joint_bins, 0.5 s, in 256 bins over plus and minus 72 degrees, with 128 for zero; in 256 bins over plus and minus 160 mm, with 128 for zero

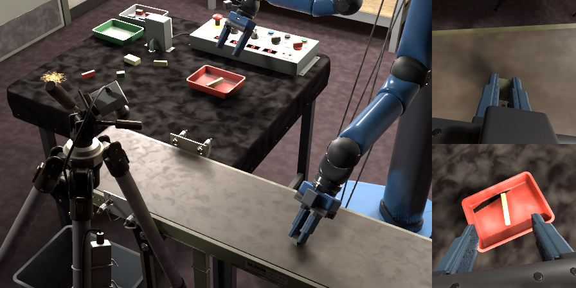R joints 42 -3 95 36 -80 107, 448 -377 123, 54 29 -79, 47 -88 0, 74. L joints 35 4 78 6 -43 -9, 509 496 77, 56 30 -77, 48 -88 1, 18. Torso joints 768. Camera 936 1446 1114, -19 -78 -60, -97 24 -1

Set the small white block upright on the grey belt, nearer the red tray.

133 126 136 128 120 128 255 128 128 128 128 128 128 1 128
